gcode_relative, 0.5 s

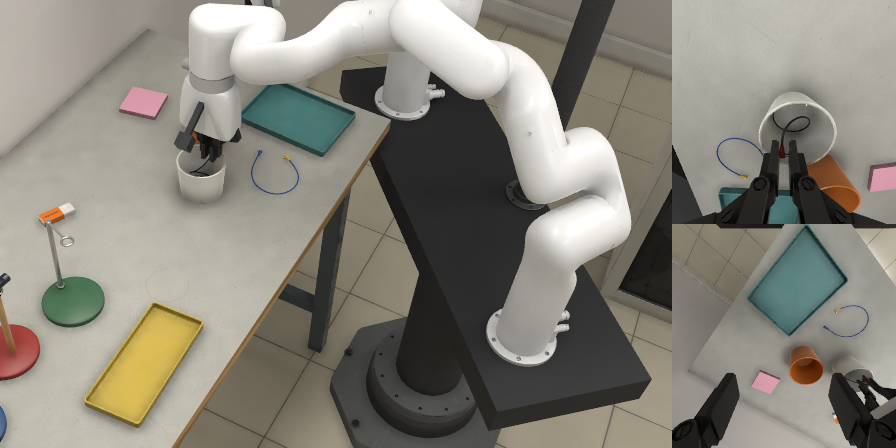R 415 -275 236, 0 0 -100, 0 100 0, 89. L 542 -74 112, 1 0 -100, 78 -63 1, 10. Camera 759 1096 1198, -26 -63 -73, -96 27 10

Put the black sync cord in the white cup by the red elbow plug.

T2 G91 G1 X12.2 Y6.7 Z-30.5 A0.2 B0.5 C29.9 S0.0
